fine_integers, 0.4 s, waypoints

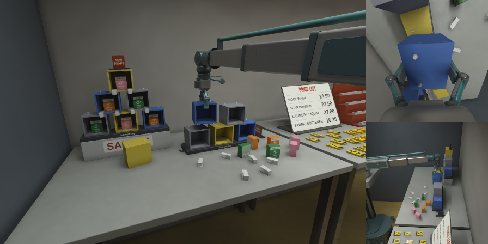R 878 71 234, 0 0 -100, -98 19 0, 85. Base. Camera 77 427 400, 92 -28 -27, -30 -95 -4
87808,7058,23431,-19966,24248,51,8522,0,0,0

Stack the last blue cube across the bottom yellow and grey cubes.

88900,3880,21670,-22224,22298,-41,7897,1,24,-1
